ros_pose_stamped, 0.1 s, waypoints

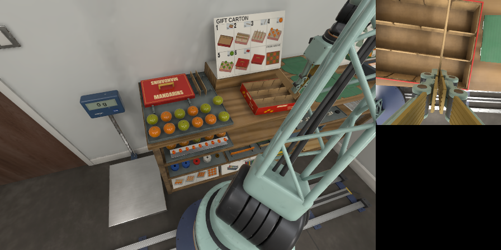R 306 -622 124, 7 -1 -100, -35 -94 -2, 2. Camera 44 171 640, 53 -32 -79, -52 -86 0
pose: {position: {x: 0.3055, y: -0.6222, z: 0.1245}, orientation: {x: -0.984, y: 0.176, z: -0.034, w: 0.003}}
gripper: {position: 0.0016}

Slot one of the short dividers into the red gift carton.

pose: {position: {x: 0.3035, y: -0.6288, z: 0.1170}, orientation: {x: -0.984, y: 0.177, z: -0.033, w: -0.007}}
gripper: {position: 0.0000}
